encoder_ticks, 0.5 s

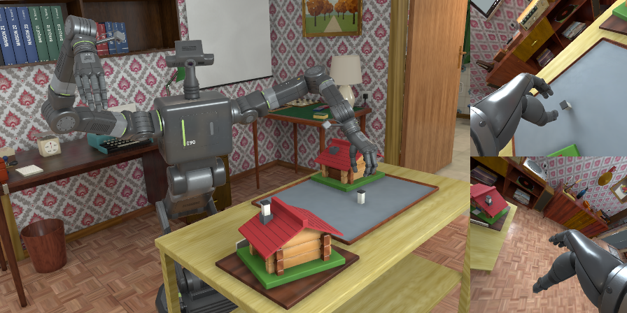R joints 128 57 -61 85 -95 115 -154, 432 -374 1268, 0 0 -100, 100 0 0, 96, tips 15 -12 123, 21 106 124, 4 106 125, -13 107 122, -28 104 102. L joints -28 114 22 100 81 -44 45, 522 448 927, 0 0 -100, -98 -20 0, 35, tips 15 -22 125, 24 -71 125, 7 -72 126, -10 -40 66, -22 -39 60. Torso joints 224. Base. Camera 1613 -444 1445, -89 34 -31, 38 92 -7
3508,2701,1358,3013,963,3356,292,96,15,-12,123,21,106,124,4,106,125,-13,107,122,-28,104,102,1729,3343,2303,3188,2972,1552,2559,35,15,-22,125,24,-71,125,7,-72,126,-10,-40,66,-22,-39,60,224,0,0,2048

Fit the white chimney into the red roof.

3508,2701,1358,3013,964,3357,291,96,15,-12,123,21,106,124,4,106,125,-13,107,122,-28,104,102,1639,3375,2300,3185,2875,1607,2706,34,15,-23,125,23,-71,125,7,-72,126,-10,-40,66,-21,-39,60,224,0,0,2048
